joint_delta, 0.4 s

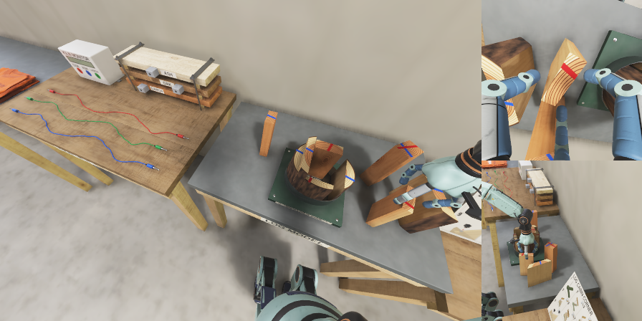R joints 31 2 113 7 56 -98, 331 -194 973, 0 0 -100, 43 90 0, 68, tips 0 -41 147, 37 21 147, -36 21 147. Torso joints 180. Base. Camera 47 226 1417, 54 12 -83, 22 -97 0

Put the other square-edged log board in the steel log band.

R498507510501481500483t500502500i498499500m502499500 B500500500
